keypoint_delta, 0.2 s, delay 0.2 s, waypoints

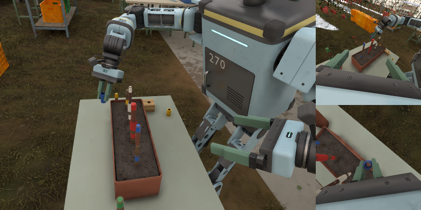R -179 471 672, -17 90 -40, -92 0 40, 21. L 179 287 309, -72 35 60, 63 -1 77, 110. Base. Camera 706, 5 59 81, 100 -9 0

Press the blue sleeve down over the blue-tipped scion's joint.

R541467473479500508502500505 L500500500501500500501500500 B500500500
